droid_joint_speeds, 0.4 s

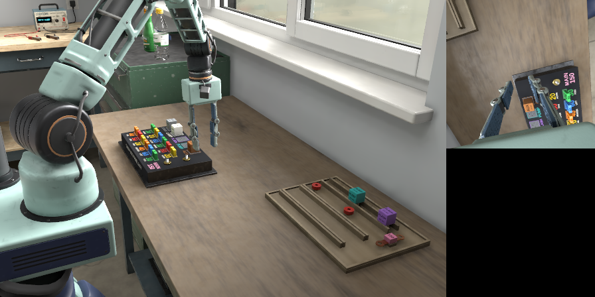R joints -22 41 23 94 -24 51 -34, 453 324 117, 3 -4 -100, -100 1 -3, 43. Torso joints 370. Base. Camera -15 -802 645, 39 82 -41, 91 -42 0

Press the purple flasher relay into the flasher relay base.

[0.00, 0.00, 0.00, 0.00, 0.00, 0.00, 0.00, 0.69, 0.000, 0.000, -0.041, 0.001]
